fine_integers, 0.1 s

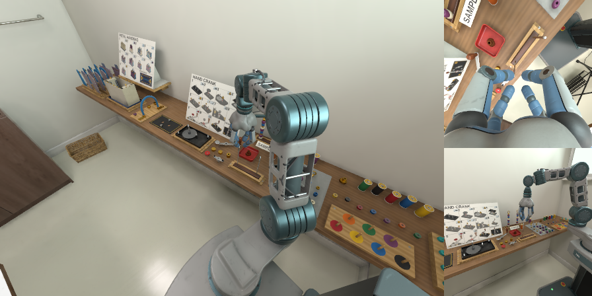R 366 -351 205, 0 0 -100, -4 100 0, 29, tips 0 -24 158, 23 0 158, 0 24 158, -23 0 157. Base. Head -43 45. Camera 0 107 742, 52 -48 -71, -68 -73 0
36555,-35134,20479,-665,31408,-15,2901,0,-2398,15761,2329,0,15756,0,2403,15768,-2327,0,15733,0,0,0,-7528,7846

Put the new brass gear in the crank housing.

36471,-35215,20469,-658,31401,-1,2886,0,-2458,15699,2323,0,15760,0,2468,15704,-2318,0,15736,75,0,-921,-7531,7846
